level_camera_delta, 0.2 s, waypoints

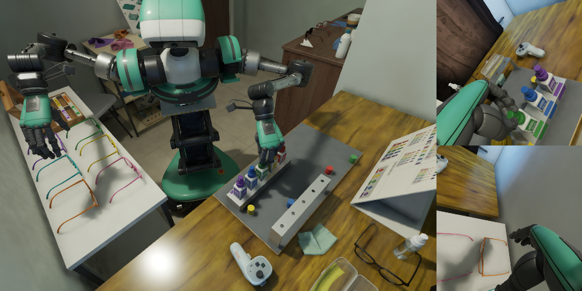R -495 429 481, 0 100 0, 21 0 -98, 96, tips 15 -12 123, 21 106 124, 4 106 125, -13 107 122, -28 104 102. L 120 563 497, 0 100 0, -22 0 97, 6, tips 15 -35 124, 24 -55 125, 5 -56 125, -10 -43 56, -22 -42 51. Base. Camera 706, -4 70 71, 100 5 0

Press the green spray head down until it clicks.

R500500500t500500500 L499499501500500500494t500499499i499500500m500500500r500500500l501501501 B500500500
